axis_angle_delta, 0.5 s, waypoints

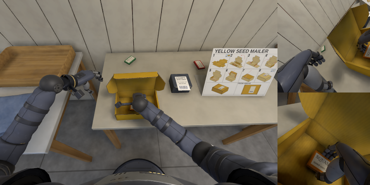R 492 15 21, 0 0 -100, 100 7 0, 50, tips 16 13 124, 21 79 125, 4 78 125, -12 78 121, -28 74 109. L 524 227 178, 22 -13 -97, -84 48 -26, 63, tips 15 -8 125, 21 -86 125, 4 -86 126, -12 -86 121, -28 -88 109. Base. Head 0 55. Camera 122 0 686, 57 0 -82, 0 -100 0

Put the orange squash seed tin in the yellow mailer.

right position: 0.0 -0.1 0.0; rotation: -0.37 0.73 0.58 0.1; gripper: 6.1; thumb: 0.0 -0.6 0.0; index: 0.0 0.6 0.0; middle: 0.0 0.6 0.0; ring: 0.0 0.6 0.0; little: 0.0 0.6 0.0
left position: 0.0 0.0 0.0; gripper: 6.3; thumb: 0.0 0.0 0.0; index: 0.0 0.0 0.0; ring: 0.0 0.0 0.0; little: 0.0 0.0 0.0
base: 0.0 0.0 0.0
